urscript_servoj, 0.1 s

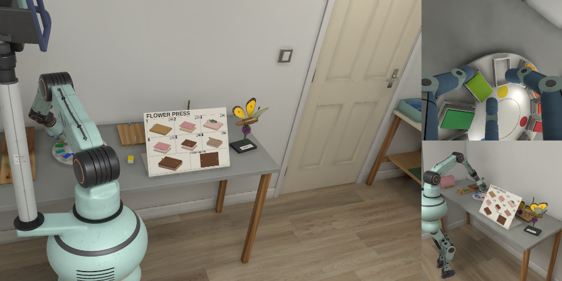R joints -27 59 74 123 -37 -16, 652 210 47, 47 -29 -83, -11 -96 27, 50, tips 0 -36 147, 25 14 145, -30 17 147. Torso joints 309. Base. Camera -1009 -97 1113, 81 -22 -54, -19 -98 12
servoj([-0.4720, 1.0375, 1.2856, 2.1461, -0.6483, -0.2789])
rq_move(166)
set_thumb([0.000, -0.036, 0.147])
set_index([0.025, 0.014, 0.145])
set_middle([-0.030, 0.017, 0.147])
set_torso([0.309])
set_base([0.000, 0.000, 0.0000])

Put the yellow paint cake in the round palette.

servoj([-0.4665, 0.9941, 1.3164, 2.1648, -0.6682, -0.2790])
rq_move(147)
set_thumb([0.000, -0.039, 0.147])
set_index([0.031, 0.019, 0.146])
set_middle([-0.034, 0.019, 0.147])
